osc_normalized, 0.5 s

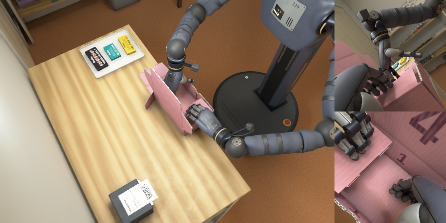R 540 -35 819, -45 12 -88, 87 28 -41, 94, tips 17 -13 123, 21 97 126, 5 97 125, -12 95 121, -27 92 108. L 564 105 843, 10 -60 -80, -7 79 -60, 58, tips 15 -11 124, 21 -83 125, 4 -83 126, -13 -83 121, -27 -85 109. Base. Camera 938 506 1891, -24 -41 -88, -86 52 -1

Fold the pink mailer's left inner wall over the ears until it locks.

[0.000, 0.000, 0.000, 0.000, 0.000, 0.000, -0.54, -0.003, 0.032, 0.002, -0.001, -0.013, 0.000, -0.005, -0.006, 0.000, 0.000, 0.000, 0.000, 0.000, 0.000, 0.000, 0.041, -0.017, -0.070, 0.434, -0.245, 0.133, 0.26, 0.001, -0.054, 0.000, 0.001, 0.039, 0.000, 0.001, 0.010, 0.002, 0.000, 0.038, 0.000, 0.001, 0.034, 0.000, 0.000, 0.000, 0.000]
